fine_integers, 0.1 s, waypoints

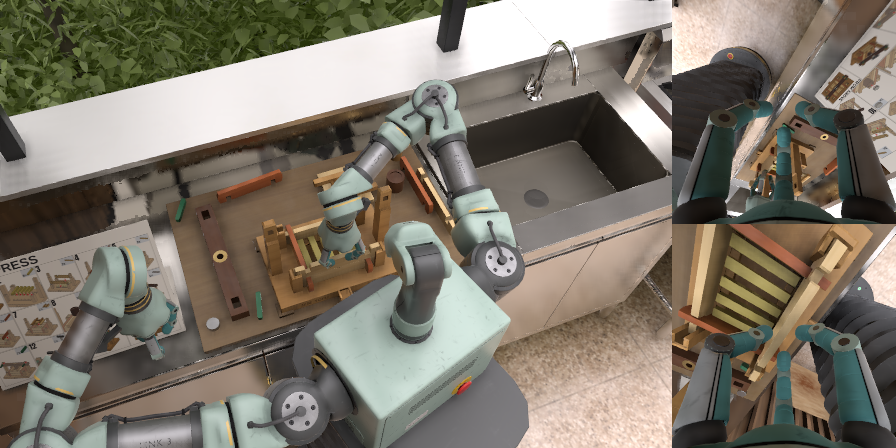R 362 -104 141, 8 -4 -100, -96 27 -9, 31, tips 0 -23 147, 20 12 147, -21 12 147. L 330 338 306, -1 0 -100, 71 71 0, 31, tips 0 24 147, 20 -12 147, -20 -12 147. Base. Camera -245 350 1352, 46 -34 -82, -59 -81 0
36153,-10387,14140,-18680,24742,-1292,3149,0,-2350,14678,2049,1177,14667,-2099,1184,14680,33036,33808,30611,-11979,-28970,-6,3079,0,2358,14659,2030,-1158,14671,-2004,-1173,14654,0,0,0

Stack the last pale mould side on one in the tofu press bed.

36141,-10548,19424,-18683,24744,-1279,3112,0,-2335,14657,2076,1200,14677,-2083,1167,14679,33040,33798,30614,-11978,-28971,-18,3108,0,2459,14683,2014,-1140,14637,-2027,-1175,14663,4,3,1
